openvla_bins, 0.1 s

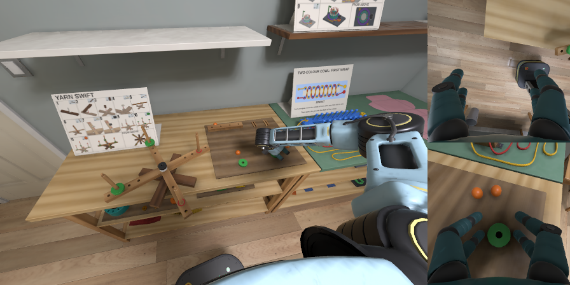R 325 39 727, 59 25 77, 51 63 -59, 52, tips 19 -34 131, 19 34 131, -19 34 131, -19 -34 131. L -612 136 296, 0 69 72, 94 -24 23, 112, tips 19 66 131, 19 -66 131, -19 -66 131, -19 66 131. Base. Head -19 46. Camera 592, 0 -69 -73

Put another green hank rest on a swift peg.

128 129 128 128 128 128 119 128 128 128 128 128 128 128 128 128 128 128 128 128 128 128 128 128 128 255 128 128 128 128 128 128 128 128 128 128 128 128 128 128 128 128 128
